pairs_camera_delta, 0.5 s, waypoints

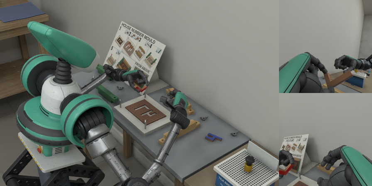R 130 28 1636, -44 3 90, 61 -72 32, 26, tips 15 27 125, 24 67 126, 6 67 126, -10 40 66, -21 39 59. L 15 -29 1742, 44 73 -51, -78 60 19, 22, tips 15 -21 124, 15 -71 125, 6 -45 63, -10 -42 56, -22 -41 51. Base. Camera 1089, 0 -84 -55

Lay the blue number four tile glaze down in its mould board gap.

R: position x=+163 y=+89 z=-5 rotation rx=-25.9 ry=+11.4 rz=-10.3 thumb thumb_x=+0 thumb_y=+0 thumb_z=+0 index index_x=+0 index_y=+0 index_z=+0 middle middle_x=+0 middle_y=+0 middle_z=+0 ring ring_x=+0 ring_y=+0 ring_z=+0 little little_x=+0 little_y=+0 little_z=+0 | L: position x=+11 y=+24 z=+38 rotation rx=+29.4 ry=+9.5 rz=+9.2 grip=-15 thumb thumb_x=+0 thumb_y=-12 thumb_z=-2 index index_x=+1 index_y=+11 index_z=-3 middle middle_x=+0 middle_y=+1 middle_z=+0 ring ring_x=+0 ring_y=+0 ring_z=+0 little little_x=+0 little_y=+0 little_z=+0 | base forward=+0 left=+0 turn_left=+0.0
